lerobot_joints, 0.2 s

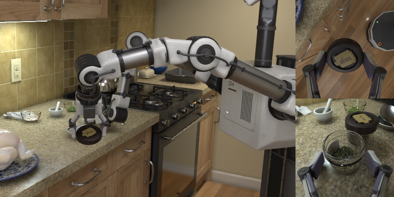R joints 118 34 108 -137 -76 -16, 529 -615 19, 32 -89 -34, -94 -34 0, 84. L joints 120 -8 44 27 -80 80, 700 74 179, -10 -38 -92, -98 19 3, 73. Torso joints 670. Camera 966 1229 554, -35 -91 -22, -93 35 4
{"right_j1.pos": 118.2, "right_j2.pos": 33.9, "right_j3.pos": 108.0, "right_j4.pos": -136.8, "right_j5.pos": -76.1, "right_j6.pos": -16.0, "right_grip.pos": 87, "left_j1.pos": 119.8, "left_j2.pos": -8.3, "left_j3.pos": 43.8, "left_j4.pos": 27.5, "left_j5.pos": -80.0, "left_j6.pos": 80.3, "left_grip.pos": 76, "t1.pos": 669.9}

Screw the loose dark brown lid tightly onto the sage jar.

{"right_j1.pos": 118.3, "right_j2.pos": 33.9, "right_j3.pos": 108.0, "right_j4.pos": -136.7, "right_j5.pos": -76.1, "right_j6.pos": -16.0, "right_grip.pos": 47, "left_j1.pos": 119.8, "left_j2.pos": -8.3, "left_j3.pos": 43.8, "left_j4.pos": 27.5, "left_j5.pos": -80.0, "left_j6.pos": 80.4, "left_grip.pos": 62, "t1.pos": 670.0}
